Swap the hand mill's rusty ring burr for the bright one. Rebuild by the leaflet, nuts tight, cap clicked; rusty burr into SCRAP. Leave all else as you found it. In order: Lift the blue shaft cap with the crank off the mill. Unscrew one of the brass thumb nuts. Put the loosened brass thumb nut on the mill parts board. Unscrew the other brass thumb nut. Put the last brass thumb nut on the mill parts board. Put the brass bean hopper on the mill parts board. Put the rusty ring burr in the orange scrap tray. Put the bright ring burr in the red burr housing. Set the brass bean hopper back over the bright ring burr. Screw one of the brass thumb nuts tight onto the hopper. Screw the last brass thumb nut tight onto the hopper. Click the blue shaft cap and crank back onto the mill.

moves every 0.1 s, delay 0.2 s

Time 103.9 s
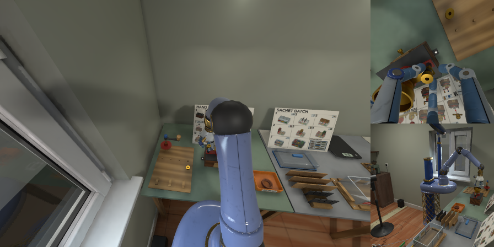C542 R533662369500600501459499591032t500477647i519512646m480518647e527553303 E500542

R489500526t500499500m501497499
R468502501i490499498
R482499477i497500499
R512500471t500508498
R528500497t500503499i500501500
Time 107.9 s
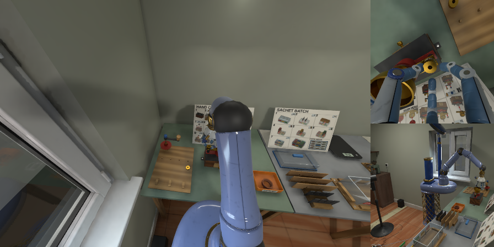C543 R536663374500600499459501591035t500472648i522512647m480512646e527555306 E500542

R528500497m500498500
R518500528e502515522
R489500527
R468501501t500499500i489501498
R482499476i496500499
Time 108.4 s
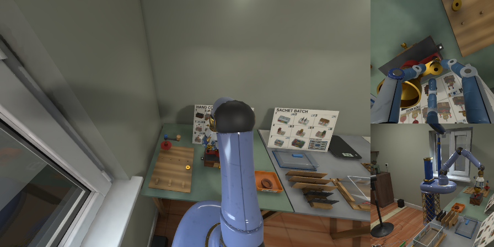C542 R538663374500600500459500591034t500477647i526512648m479512647e528554305 E500542

R512500471t500507498i499500500
R528501497
R518500528t500501500m504493498
R489500527m502497499
R468501502i491500497
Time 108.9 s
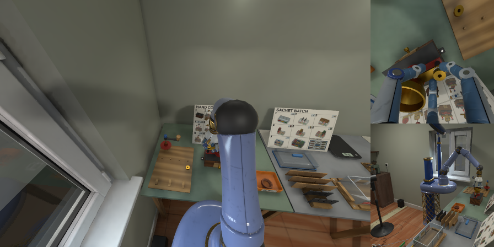C542 R538663370499600500459500591035t500477646i527510648m479513647e527552303 E500542

R482499476i497500499m500499500
R513500471t500507498
R528501497
R518500528m503493498
R489500527m501497499
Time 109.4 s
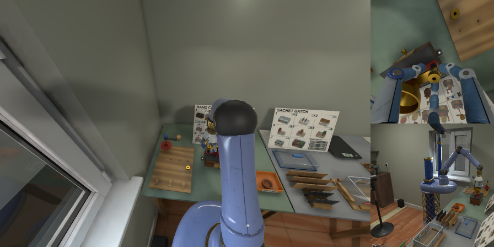C542 R537663367500600500459500591034t500476647i520512647m478517648e527551301 E500542

R467501502i490500498m500499500e482501497
R467499488t500501500i496500499
R479499494t500508498i499500500
Rt500503499
Rt500501500
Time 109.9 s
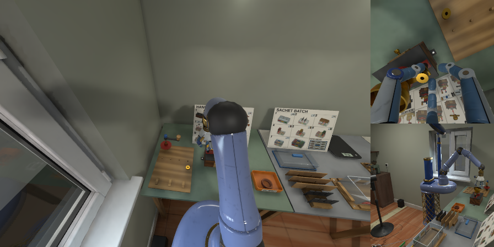C542 R529663372500600500459500591032t500475647i520511647m479512647e524554305 E500542

hold
R499500500t500499500
hold
R499500500
hold
hold
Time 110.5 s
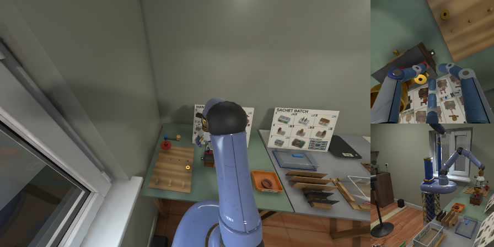C542 R528663372500600500459500591031t500476647i520512647m479512647e523554304 E500542

hold
R519500485
R535500477
R531499502
R513500530m502492499
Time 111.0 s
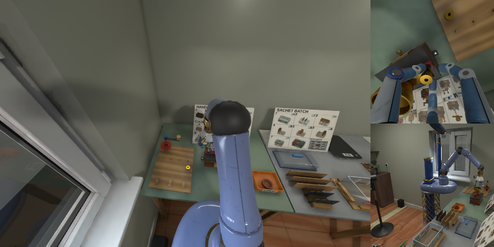C543 R533663368500600501459499591034t500476646i520512647m481520647e525553303 E500542

R483500524m501497499
R468501496i490503498
R487499474i497500499
R517499475t500507498
R528500503t500502500
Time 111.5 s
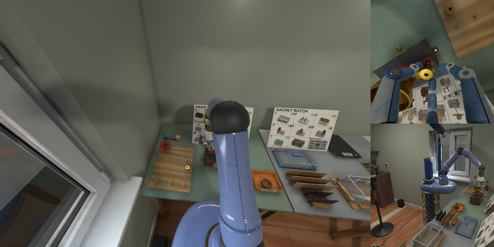C542 R531663371500600500459500591033t500473647i520512647m480512646e525554305 E500542

R513500530m502490499
R484500523
R468501496i492501498m501499500
R487499474i498500500
R517500475t500507498m500501500
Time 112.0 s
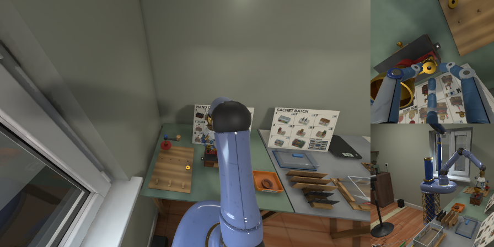C543 R535663373500600499459501591035t500470648i521512647m480511647e526555306 E500542

R528501503t500502499
R513500529m502490499e500517522
R483500523m502496499
R467501498500499499500t500499500i491500497
R481499487501493500500i497500499
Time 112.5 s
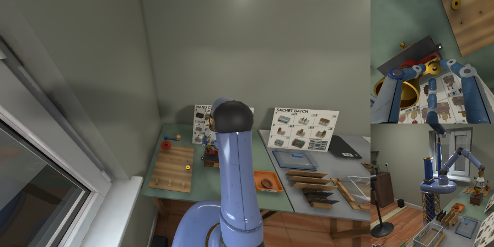C542 R538663374500600500459500591033t500477646i525511648m479512647e528554306 E500542

R506500493501485500500t500508498
R517501498500475501500t500503499
R509500499499470501500t500502500i500501500
R500499500499480500500
Rt500499500m499501500
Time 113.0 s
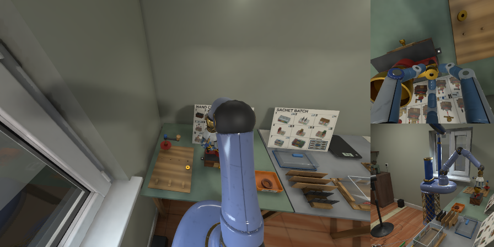C542 R535663371500600500435500576030t500477646i520512646m480511647e527553304 E500542

R500500500500499500500
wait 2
Rt500502500i498499500m502499500
Rt500504500i496497500m504498500
Rt500504500
Rt500504500i496497500m504497500
